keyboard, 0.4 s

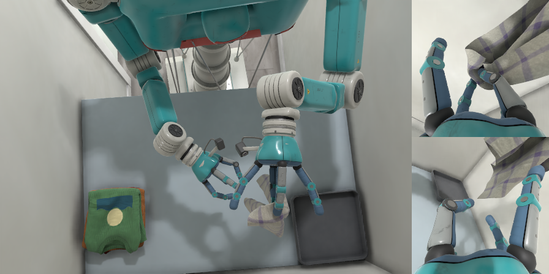R 78 883 -17, 81 12 -58, -59 1 -81, 34, tips 0 -24 123, 91 0 113, 0 24 123, -96 0 108. L 126 605 -47, -7 0 -100, 1 100 0, 0, tips 0 3 125, 75 0 122, 0 -9 125, -76 0 122. Base. Camera 1932, 0 99 13, 100 0 0

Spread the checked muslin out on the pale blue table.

R> d18 r2 s12 k1 q3 l2
